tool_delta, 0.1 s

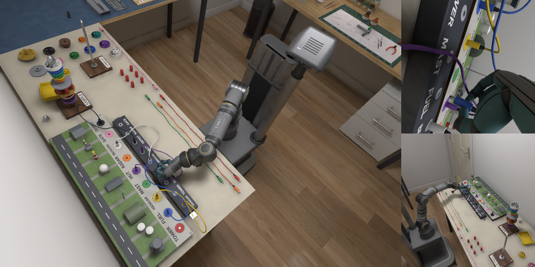R -56 917 415, -78 50 37, -46 -5 -89, 2, tips 15 28 90, 16 48 91, 5 37 54. Base. Camera 987, 11 84 53, 99 -13 0

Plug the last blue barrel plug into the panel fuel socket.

R504500503500500500498t501503499i501496498m500500500
